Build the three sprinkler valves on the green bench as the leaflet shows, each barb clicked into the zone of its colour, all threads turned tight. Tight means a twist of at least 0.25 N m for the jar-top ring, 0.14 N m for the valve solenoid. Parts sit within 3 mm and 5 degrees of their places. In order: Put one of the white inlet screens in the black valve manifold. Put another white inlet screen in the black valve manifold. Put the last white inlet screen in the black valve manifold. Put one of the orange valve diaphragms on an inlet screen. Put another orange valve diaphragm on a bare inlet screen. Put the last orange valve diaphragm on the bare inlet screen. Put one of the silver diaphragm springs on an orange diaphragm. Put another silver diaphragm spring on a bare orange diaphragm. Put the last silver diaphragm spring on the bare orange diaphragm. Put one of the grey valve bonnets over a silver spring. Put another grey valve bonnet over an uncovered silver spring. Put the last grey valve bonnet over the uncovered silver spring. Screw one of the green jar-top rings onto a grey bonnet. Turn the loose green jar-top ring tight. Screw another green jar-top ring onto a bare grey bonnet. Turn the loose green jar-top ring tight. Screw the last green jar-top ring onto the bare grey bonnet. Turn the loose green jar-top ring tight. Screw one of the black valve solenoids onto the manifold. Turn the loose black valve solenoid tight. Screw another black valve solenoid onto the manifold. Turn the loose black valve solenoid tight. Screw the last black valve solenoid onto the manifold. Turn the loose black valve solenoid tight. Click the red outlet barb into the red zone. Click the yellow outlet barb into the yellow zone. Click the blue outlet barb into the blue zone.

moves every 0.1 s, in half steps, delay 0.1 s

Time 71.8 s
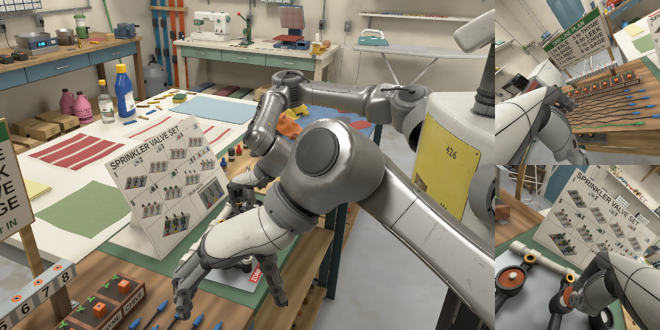C527 R499661481500600501415500553000t517539634i517562635m507548568r489546560e536590550 L498599343500600500600500503104t509510633i525388635m507387635r489387631e583575282

Rt500511496
Rt500511496
R503498500t500511497
Rt500511497
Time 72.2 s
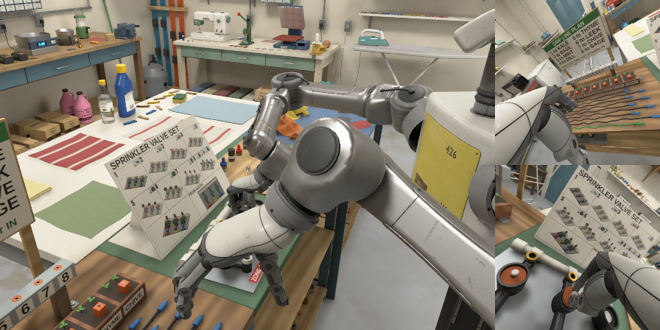C527 R499663481499600500415499553000t517539634i517562635m507548568r489546560e536592550 L498599344500600500600500503104t509510633i525388635m507387635r489387631e583575282

Rt500511497
R503500503t500511496
R504500504t500511496
Rt500511496
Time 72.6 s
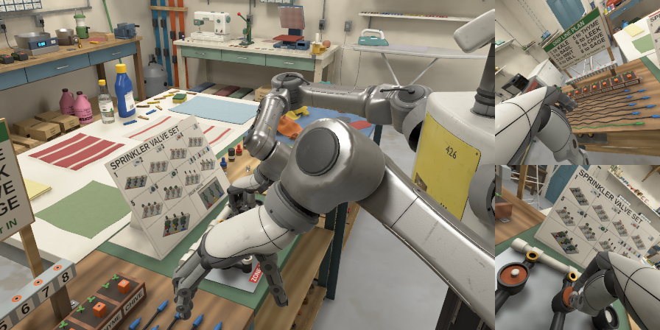C527 R499664481499600500415500552000t517539634i517562635m507548568r489546560e536592550 L498599344500600500600500503104t509510633i525388635m507387635r489387631e583575282

Rt500511497
Rt500511497
Rt500511497
Rt500511496
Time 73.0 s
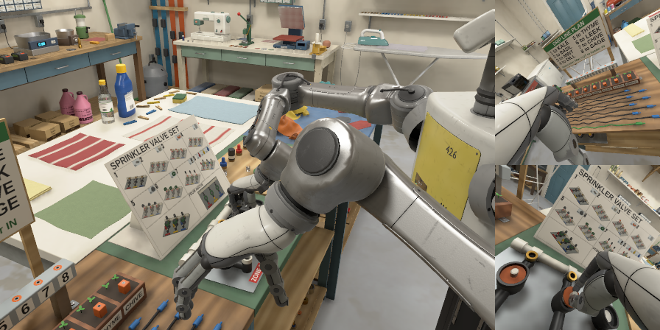C527 R499664481499600500415500552000t517539634i517562635m507548568r489546560e537592551 L498599344500600500600500503104t509510633i525388635m507387635r489387631e583575282

R500498500t500511496
R500502500t500511496
R501506501t500511497
R501510501t500511497
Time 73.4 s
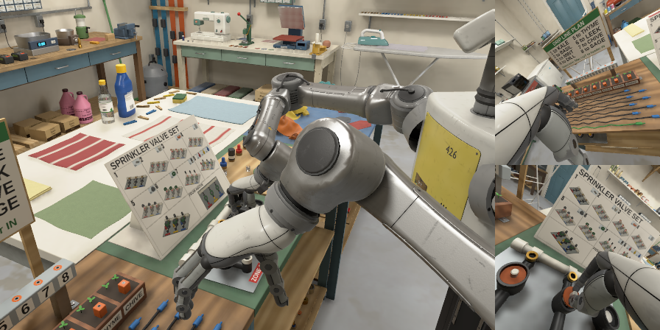C527 R499664481499600500415500553000t517539634i517562635m507548568r489546560e537592550 L498599344500600500600500503104t509510633i525388635m507387635r489387631e583575282

R501510501t500511497
R504508502t500511496
Rt500511496
R501500501t500511496
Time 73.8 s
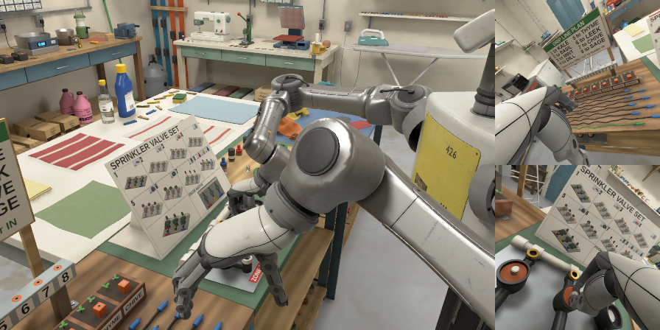C527 R499666481499600500415500552000t517539634i517562635m507548568r489546560e536593550 L498599344500600500600500503104t509510633i525388635m507387635r489387631e583575282

Rt500511497
Rt500511497
Rt500506498i501494498
Rt500500499i500500501
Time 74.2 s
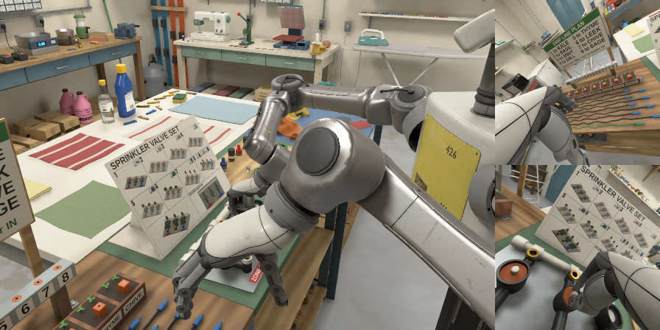C527 R499666481499600500415500552000t517539634i517562635m507548568r489546560e537593550 L498599344500600500600500503104t509510633i525388635m507387635r489387631e583575282

Rt500499500i500501500
hold
Rt500499500i500501499
Rt500499500
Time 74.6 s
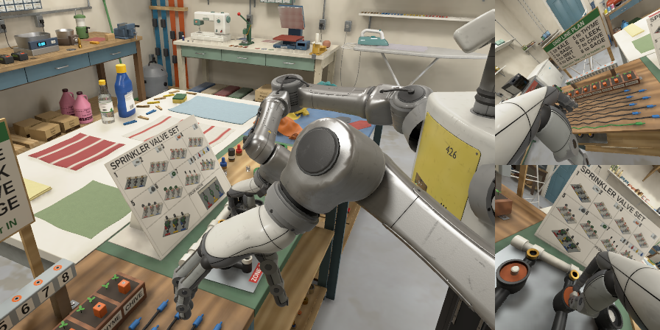C527 R499666481499600500415500552003t516537634i517564635m507548568r489546560e537593550 L498599344500600500600500503104t509510633i525388635m507387635r489387631e583575282

Rt499496500i499505500
Ri499504500
Rm500499505r500498504
Rm500499504r500497507
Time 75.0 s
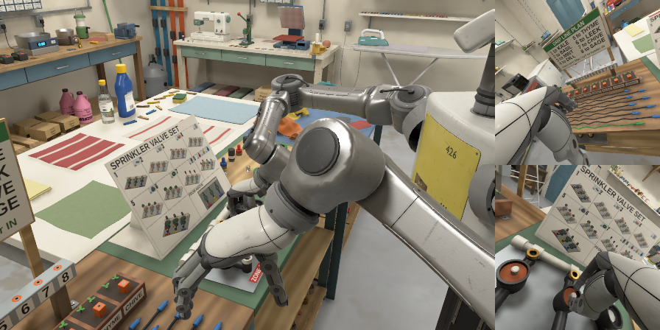C527 R499666481499600500415500553008t516534634i517568635m507548568r489546560e537593550 L498599344500600500600500503104t509510633i525388635m507387635r489387631e583575282

R503484503t500498500r500499506
R504462504m500500502r500500504
R515448522500504500500t500499500m500500502r500500503
R531448553500510500500r500499503
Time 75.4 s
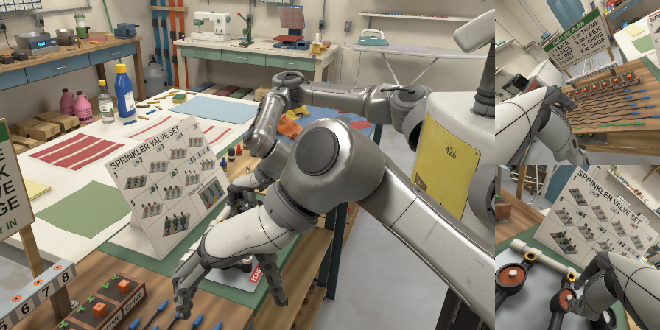C527 R499661482499600500415499553009t516532634i517569635m507547572r489544567e537591551 L498599344500600500600500503104t509510633i525388635m507387635r489387631e583575282

R547460579500512500500t500499500i500502500m499500502r500499503
R554478592500514497500m499500502
R555490596500516497500m500500502
R554496595501514499500t500499500m500500502r500500501
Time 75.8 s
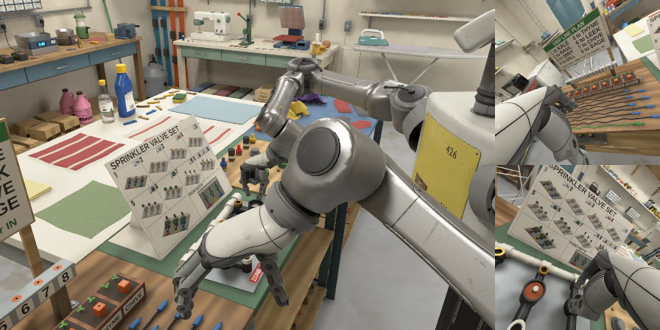C527 R509654499500600500421500561011t515531634i517570635m507547575r489543570e549583563 L498599344500600500600500503104t509510633i525388635m507387635r489387631e583575282

R554498595500514500500m500500502
R554500595500516500500m500500502
R555500594501516499500m500500502
R555498594501516499500m500500502
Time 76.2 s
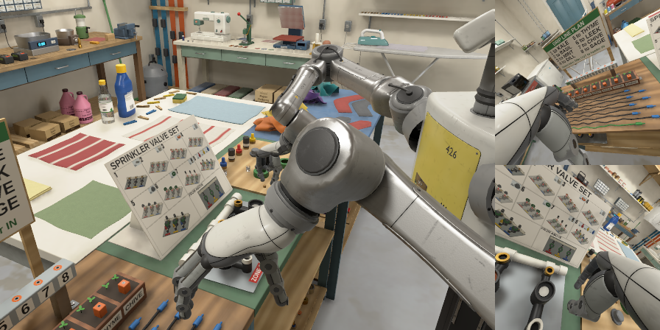C527 R521654520499600500428500569012t515531634i517571635m507547577r489543571e570575576 L498599344500600500600500503104t509510633i525388635m507387635r489387631e583575282

R554498595500516500500m500500502
R555498594500514500500m500500502
R555498594501514499500
R553498593501516499500
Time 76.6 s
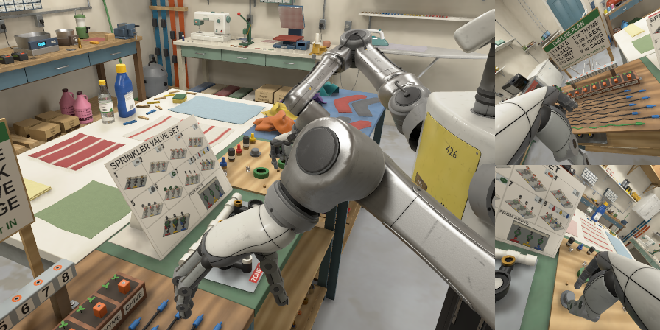C527 R532654541499600500436500577012t515531634i517571635m507547579r489543571e594564582 L498599344500600500600500503104t509510633i525388635m507387635r489387631e583575282

R554498595500516500500
R555498594500514500500
R555496594500514500500
R555496594500516500500e567462478
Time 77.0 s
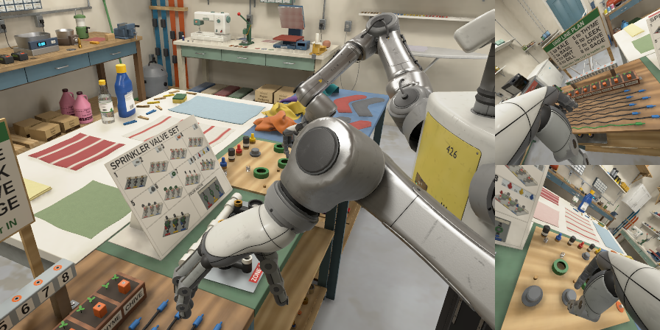C527 R544654562500600500445500584012t515531634i517571635m507547580r489543571e614552580 L498599344500600500600500503104t509510633i525388635m506387635r489387631e583575282

R555498594500516500500e560470479
R554498592500516500500
R555498594501516499500
R554498595503514500500
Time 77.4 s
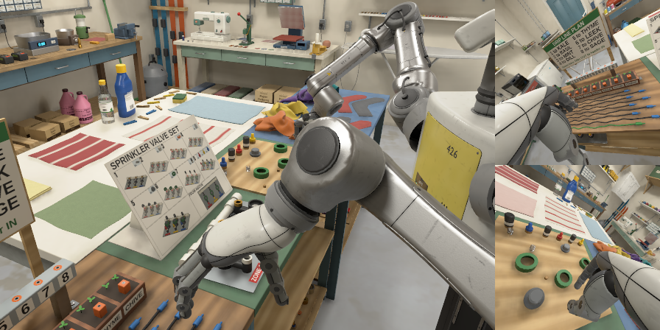C527 R557654586500600500457501590012t515531634i517571635m507547580r489543571e630542573 L498599344500600500600500503104t509510633i525388635m507387635r489387631e583575282

R555498594501514501500
R557498592500516500500
R554504592501516499500e509494495
R551512589503514500500e500504503
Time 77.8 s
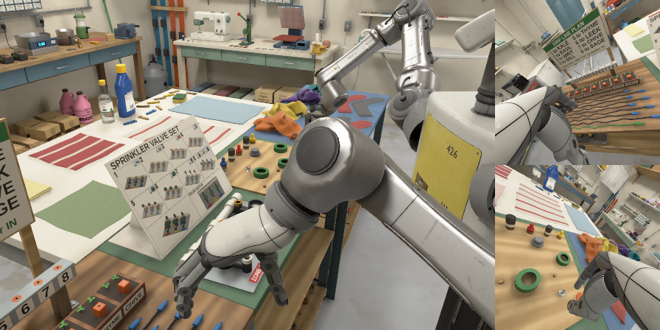C527 R568654604500600500467500594012t515531634i517571635m507547580r489543571e633539570 L498599344500600500600500503104t509510633i525388635m507387635r489387631e583576282

R546524578501512501500e490510510
R538536560500510500500e481518515
R524544540500506500500
R514546520503504500500
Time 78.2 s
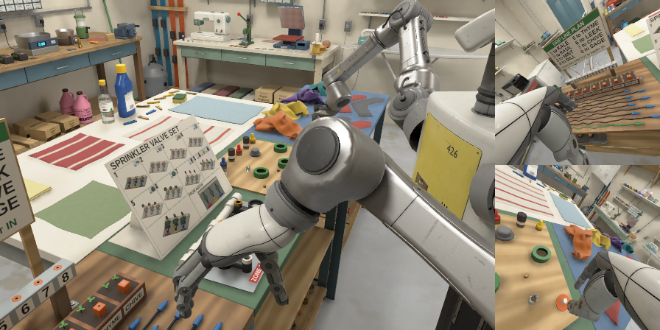C527 R577661620500600499475501597012t515531634i517571635m507547580r489543571e631541572 L498599344500600500600500503104t509510633i525388635m507387635r489387631e583576282

R505536506
R501516499
hold
R502496496500500500500
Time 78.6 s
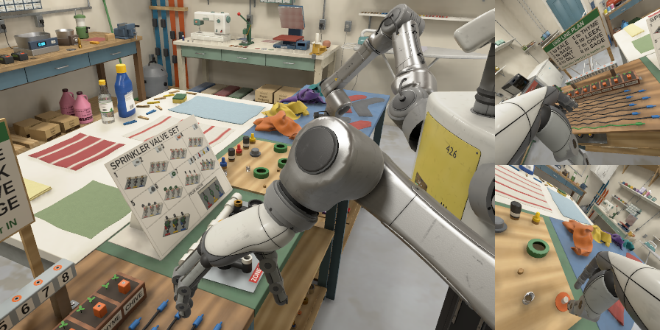C527 R578667622500600500476500597012t515531634i517571635m507547580r489543571e627545575 L498599344500600500600500503104t509510633i525388635m507387635r489387631e583576282

hold
hold
R499516499
R497534497
